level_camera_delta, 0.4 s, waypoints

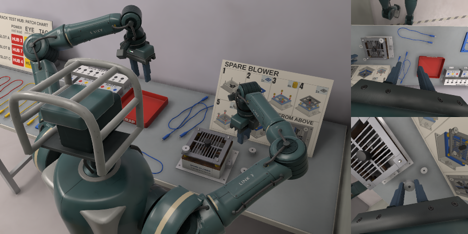R 188 842 821, -1 100 1, 75 0 66, 26. L -159 614 918, 1 100 0, -78 1 62, 42. Base. Camera 968, -5 66 75, 100 7 0

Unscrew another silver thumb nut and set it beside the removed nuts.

R523580487500538500492 L500500499500500501500 B499500500
